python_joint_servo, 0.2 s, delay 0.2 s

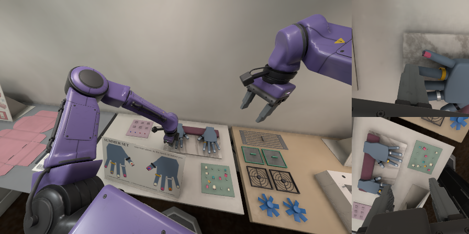R joints 138 23 63 83 96 113 -122, 498 -96 423, 0 0 -100, -71 -71 1, 60. L joints 122 33 30 111 -59 -52 -14, 452 204 74, 0 0 -100, 100 10 0, 0. Torso joints 809. Base. Camera 124 32 705, 63 27 -73, 40 -92 0
right.servo_j([2.406, 0.404, 1.092, 1.447, 1.681, 1.966, -2.136])
right.gripper.move(0.060)
left.servo_j([2.127, 0.570, 0.523, 1.939, -1.035, -0.906, -0.245])
left.gripper.move(0.000)
torso.move(0.809)
base.move(0.000, 0.000, 0.000)

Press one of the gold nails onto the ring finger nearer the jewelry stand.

right.servo_j([2.402, 0.399, 1.090, 1.438, 1.680, 1.967, -2.141])
left.servo_j([2.102, 0.558, 0.519, 1.922, -1.050, -0.885, -0.247])
